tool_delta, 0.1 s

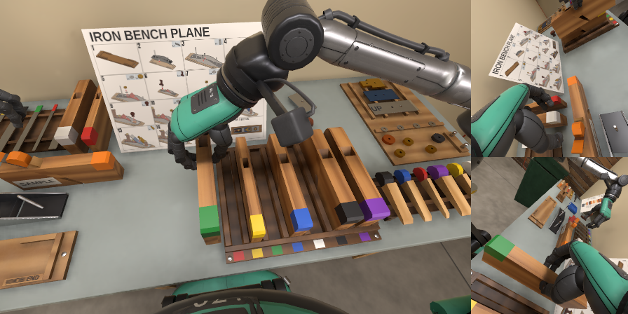R -47 295 194, 0 100 3, -99 0 -14, 20, tips 15 29 124, 24 64 125, 7 64 125, -10 43 56, -22 41 51. L -455 308 274, 0 100 1, -88 1 -47, 51, tips 15 -14 124, 23 -79 125, 6 -80 125, -10 -40 66, -21 -39 59. Base. Camera 1277, 2 83 56, 100 -2 0

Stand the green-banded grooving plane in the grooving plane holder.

R496439499501496500485t502527491i498487496m499486494r500500500l501499501 L501499499500500500501t500500500i500500500m500500500r500500500l500500500 B500500500
